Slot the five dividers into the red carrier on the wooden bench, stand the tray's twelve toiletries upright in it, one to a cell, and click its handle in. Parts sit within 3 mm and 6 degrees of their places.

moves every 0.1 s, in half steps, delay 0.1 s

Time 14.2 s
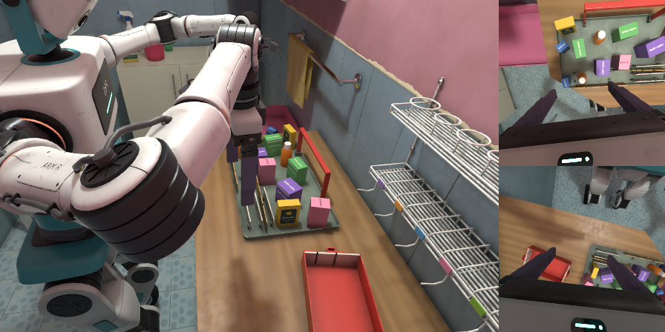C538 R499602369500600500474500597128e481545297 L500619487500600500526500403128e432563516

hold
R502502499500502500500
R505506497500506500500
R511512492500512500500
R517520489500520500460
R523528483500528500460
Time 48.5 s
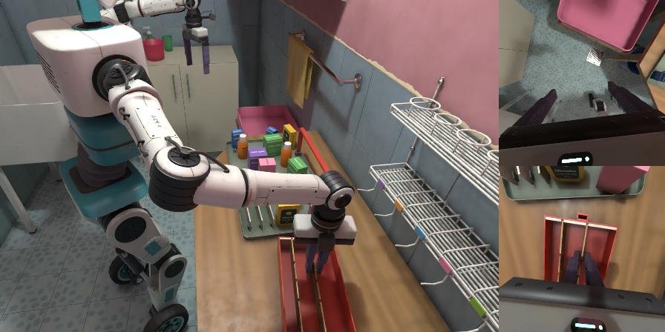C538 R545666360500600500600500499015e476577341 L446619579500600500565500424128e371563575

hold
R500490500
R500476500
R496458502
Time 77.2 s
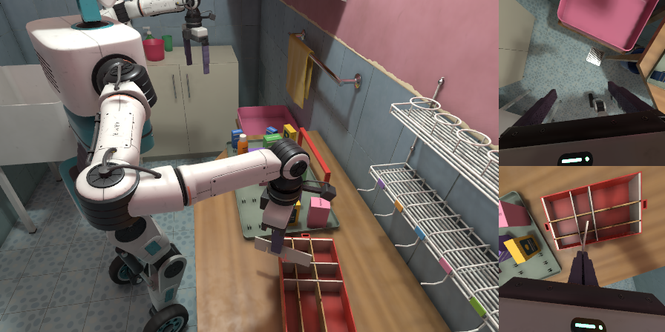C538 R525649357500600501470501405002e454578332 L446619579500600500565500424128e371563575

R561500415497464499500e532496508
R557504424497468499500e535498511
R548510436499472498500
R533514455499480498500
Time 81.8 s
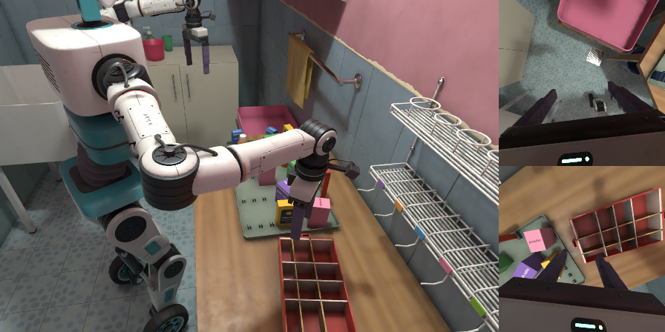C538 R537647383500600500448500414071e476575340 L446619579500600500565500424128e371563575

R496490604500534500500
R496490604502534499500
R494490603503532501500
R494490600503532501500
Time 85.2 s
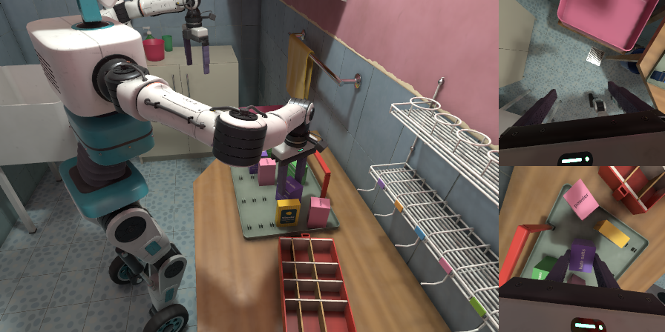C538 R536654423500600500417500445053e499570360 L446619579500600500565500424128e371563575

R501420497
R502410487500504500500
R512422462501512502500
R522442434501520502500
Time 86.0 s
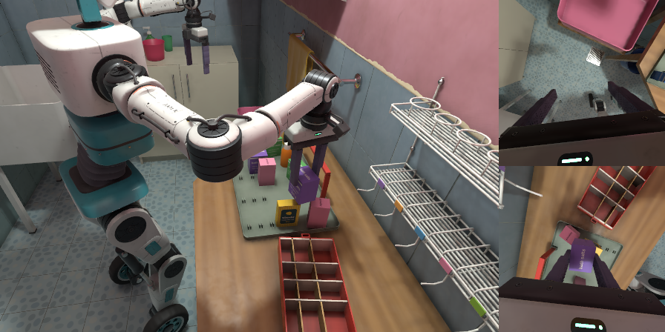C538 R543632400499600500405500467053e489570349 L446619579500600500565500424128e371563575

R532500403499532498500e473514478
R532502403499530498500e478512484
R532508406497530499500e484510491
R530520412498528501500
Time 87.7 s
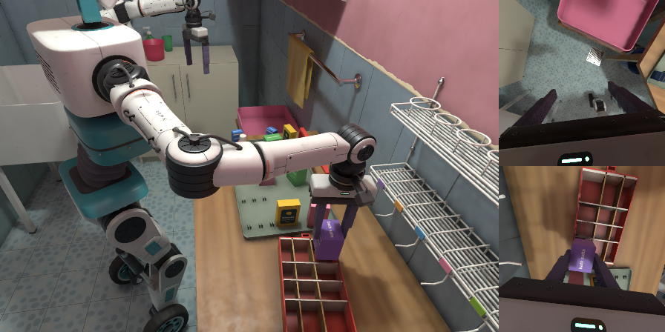C538 R553646369500600500400500501053e482573344 L446619579500600500565500424128e371563575

R500542500
R500546500
R500540500
R500528500
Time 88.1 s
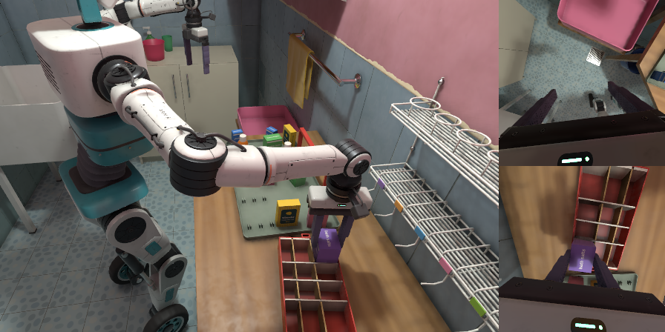C538 R553656369500600500400500501053e484573345 L446619579500600500565500424128e371563575

R500518500500500500512
R500508500
hold
hold
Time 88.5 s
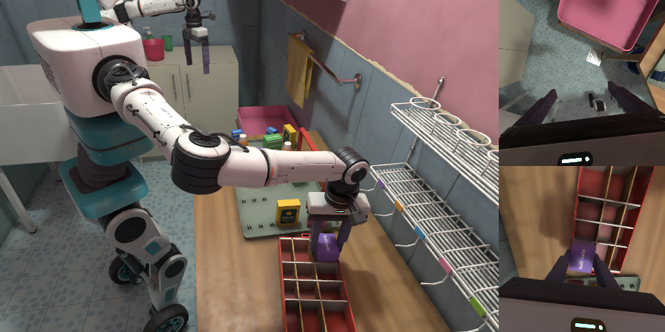C538 R553658369500600500400500501053e484573346 L446619579500600500565500424128e371563575

hold
hold
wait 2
R500490500
R501478502
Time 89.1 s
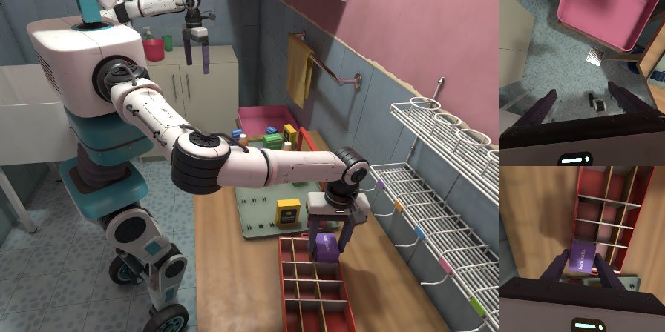C538 R553658369500600500400500501065e484573345 L446619579500600500565500424128e371563575

R500458509
R498444522500498500479
R496438548500496500500
R493444576498494501500
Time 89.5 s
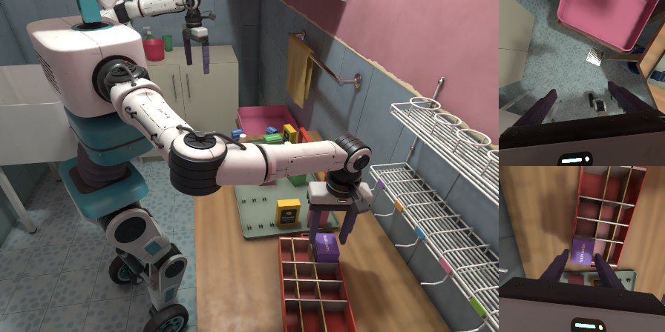C538 R553648373501600500400501500065e484572345 L446619579500600500565500424128e371563575

R493458594498494501500
R494470603500492500500
R493480606501492502500
R491488607501492502500
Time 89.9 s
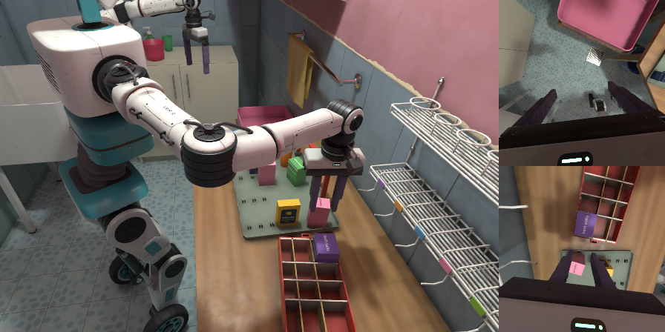C538 R552639393501600500400501495044e491570352 L446619579500600500565500424128e371563575

R492492608500492500500e544478549 Le499500498
R492494608500492500500e543474554
R492492608502490499500
R491494607503492501500
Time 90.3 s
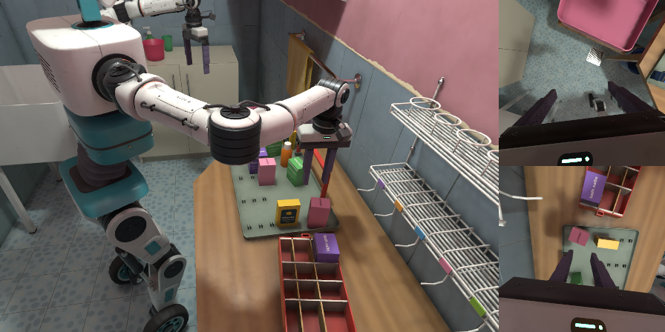C538 R550638417501600499401500489044e501566363 L446619579500600500565500424128e371564575

R492494608501492502500
R494494608500492500500
R494494608502492499500
R492494608502492499500
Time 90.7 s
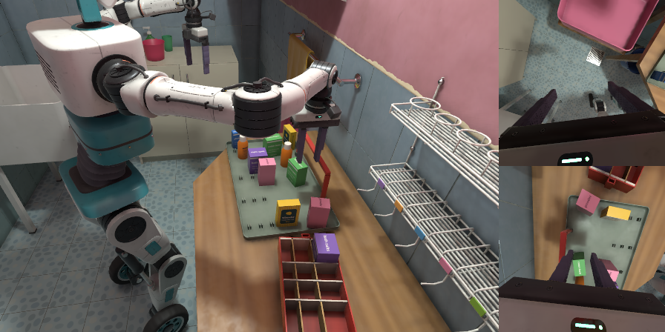C538 R549636441500600499402500482044e510563380 L446619579500600500565500424128e371564575

R492494608502490499500
R492494608500490500500
R492494608500492500500e514488599
R492494608502492499500e508488600
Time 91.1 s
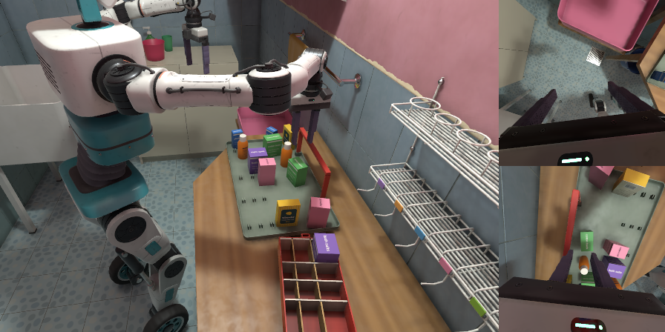C538 R547635464500600499403500476044e514561401 L446619579500600500565500424128e371564575

R494496608502492499500
R493500606502492499500
R493506606502492499500
R492514604502492499500
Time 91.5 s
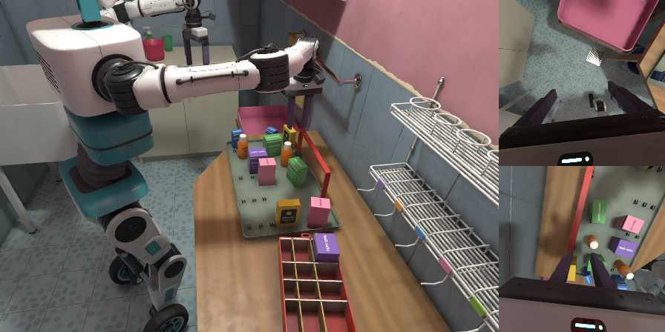C538 R545635488500600500405500470044e513561423 L446619579500600500565500424128e371564575

R493530590502492499500
R496542570502494499500
R501542540
R502534517501498497500
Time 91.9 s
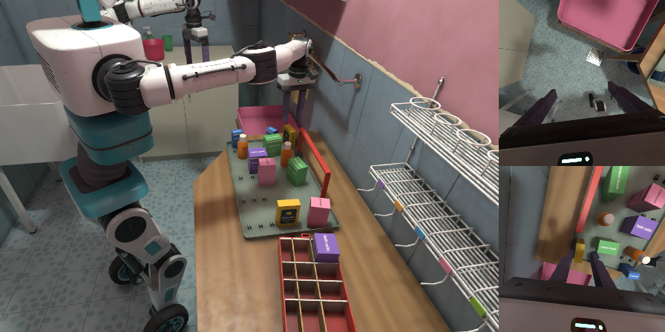C538 R544642506499600500406499465044e508567441 L446619579500600500565500424128e371564575

R503520505
hold
hold
hold
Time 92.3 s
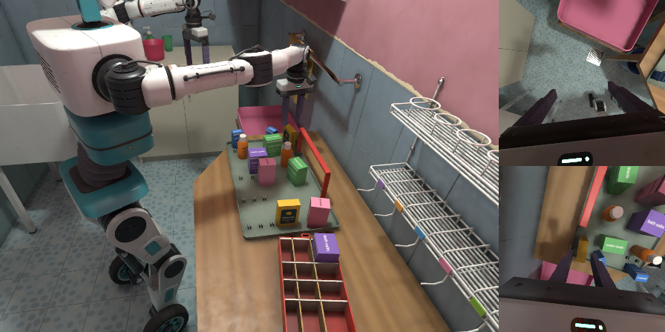C538 R544645507500600500406500465044e507569442 L446619579500600500565500424128e371564575

hold
R501510497
R501522497
R501536497
R500544500
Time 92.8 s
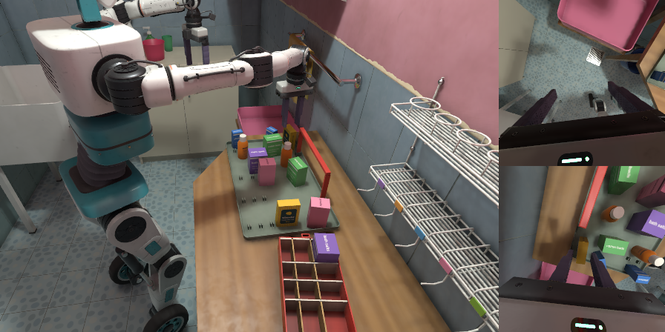C538 R544648506500600500406500465044e507571442 L446619579500600500565500424128e371564575

R500540500
R500528500
R500514500
hold
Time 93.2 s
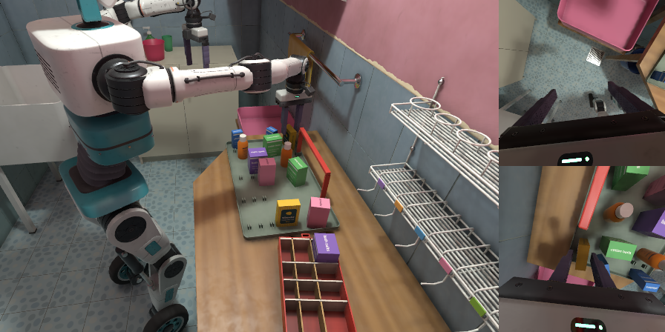C538 R544656506500600500406500465044e507574443 L446619579500600500565500424128e371564575

hold
R500500500500500500478
hold
hold
hold
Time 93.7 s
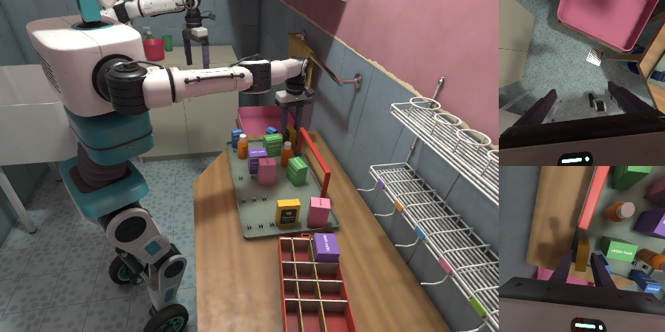C538 R544656506500600500406500465029e507574443 L446619579500600500565500424128e371564575

hold
hold
hold
R500498500500500500495
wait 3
R500490500
R500476500
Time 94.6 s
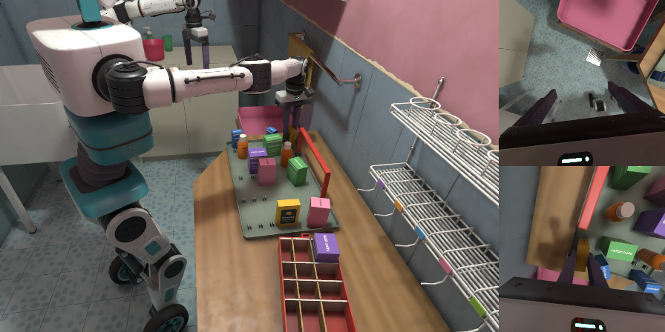C538 R544656506500600500406500465025e507574442 L446619579500600500565500424128e371564575

R500452500
R499430498
R498410496
R495402487
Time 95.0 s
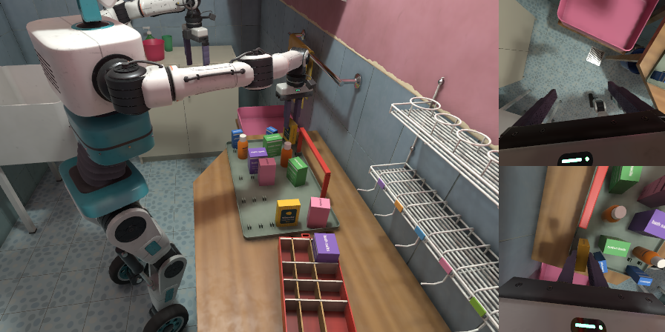C538 R544644506500600500406500465025e508566440 L446619579500600500565500424128e371564575

R488414456498504501500
R480438424498506501500
R475466402501508502500
R472486392501508502500
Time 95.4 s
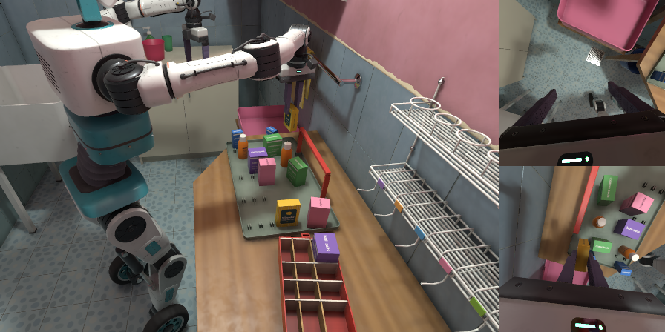C538 R541627495501600500405501468025e513558421 L446619579500600500565500424128e371564575

R470498389499508503500
R471504391497508504500e499498387
R473506390497508504500e491500394
R475504389499508503500e484506393
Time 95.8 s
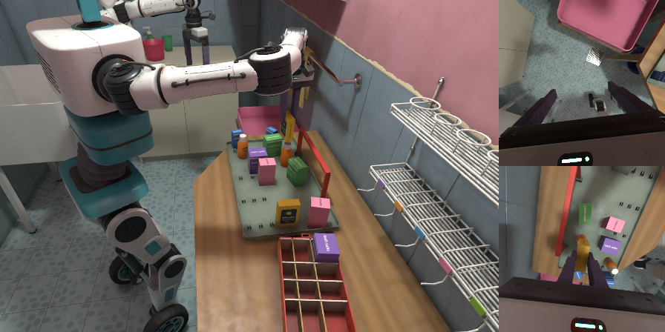C538 R535627471501600501404501473025e513557396 L446619579500600500565500424128e371564575

R478504390498508501500
R479504389498508501500
R483506387498510501500
R486506388499510503500
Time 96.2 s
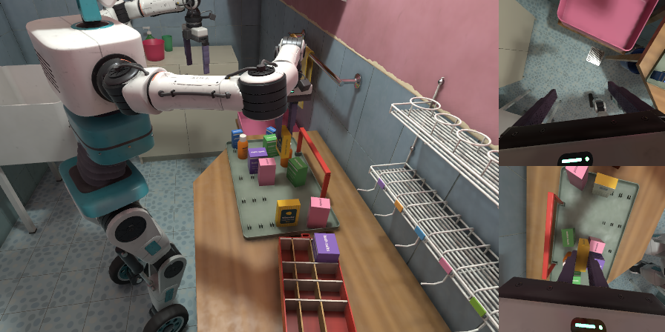C538 R530627447501600501402501479025e506561372 L446619579500600500565500424128e371563575

R490504388499508503500
R493502388498508501500
R494504387498510501500
R494504387498510501500
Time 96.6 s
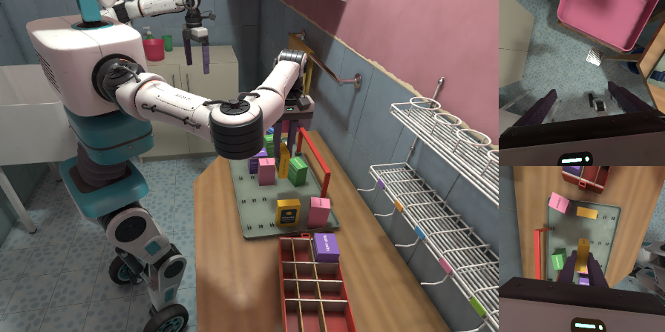C538 R528628423501600501401501486025e493568353 L446619579500600500565500424128e371563575

R497504388498508501500
R502504388498508501500e433540452
R503504387498510501500
R506504388498510501500
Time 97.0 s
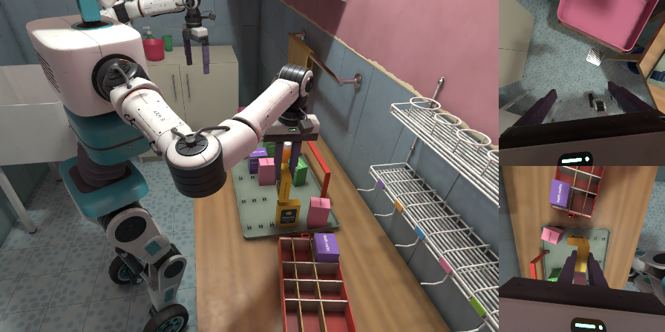C538 R528629399500600501400500493025e478577341 L446619579500600500565500424128e371564575

R509510389497510499500
R507518394497508499500
R507536415497506499500
R507550440500506500500
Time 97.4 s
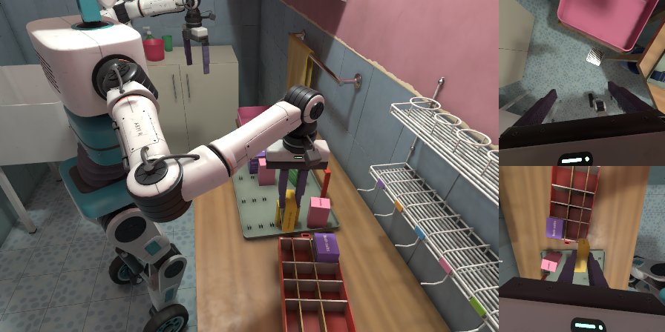C538 R529632375500600500400500500025e466581336 L446619579500600500565500424128e371564575

R504550469
R502540492
R500522500
R499508503499500498500
